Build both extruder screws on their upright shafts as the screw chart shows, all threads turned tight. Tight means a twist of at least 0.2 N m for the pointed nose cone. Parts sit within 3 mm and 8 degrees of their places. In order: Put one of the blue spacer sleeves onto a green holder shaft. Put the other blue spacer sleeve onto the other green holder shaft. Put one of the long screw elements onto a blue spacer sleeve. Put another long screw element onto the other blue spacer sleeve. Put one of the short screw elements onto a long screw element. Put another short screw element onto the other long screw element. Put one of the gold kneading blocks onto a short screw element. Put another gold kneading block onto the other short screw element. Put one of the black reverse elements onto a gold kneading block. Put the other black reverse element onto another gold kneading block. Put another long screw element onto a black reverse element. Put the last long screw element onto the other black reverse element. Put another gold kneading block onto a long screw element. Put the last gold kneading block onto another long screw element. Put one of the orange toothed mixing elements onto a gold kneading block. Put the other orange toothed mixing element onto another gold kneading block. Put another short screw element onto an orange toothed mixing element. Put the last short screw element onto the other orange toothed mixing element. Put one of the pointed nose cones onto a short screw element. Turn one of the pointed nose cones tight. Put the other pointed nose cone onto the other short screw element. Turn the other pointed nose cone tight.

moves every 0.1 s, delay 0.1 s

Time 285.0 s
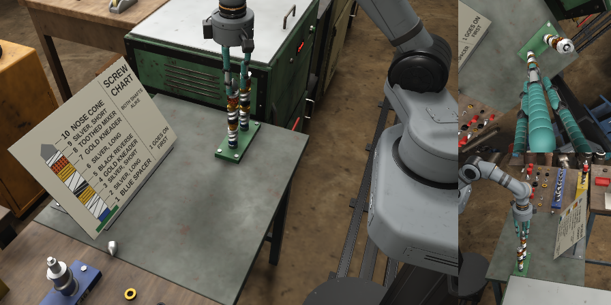C544 R504646469500600500524500597037e553552443

R500500500500446500500
R500500500500446500500
R499500500500446500500
R499500500500446500500
R500500500500446500500e502502500
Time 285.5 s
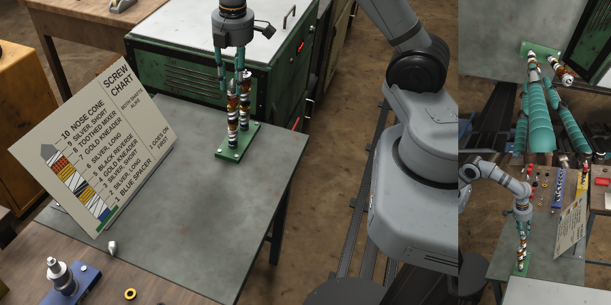C544 R504646469500600500437500578037e552551443

R501500500499446500500
R501500500499446500500
R500500500500446500500
R499500500500450500500
R500500500500468500500
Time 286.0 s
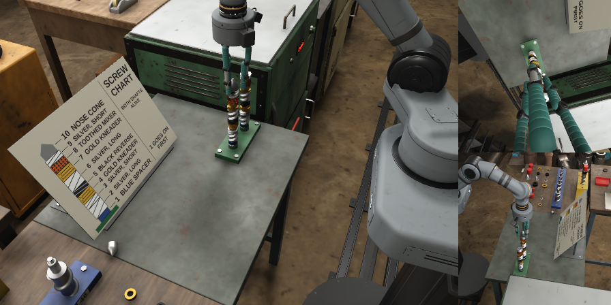C544 R504646469500600500401500488037e553551443

hold
hold
R500500500500500500483
hold
hold
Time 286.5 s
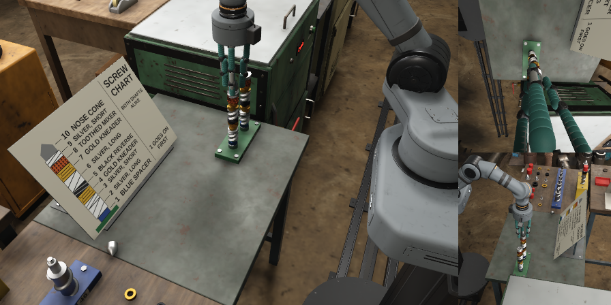C544 R504646469500600500408500460037e553551443

hold
hold
hold
R500500500500504500500
R500500500500523500500
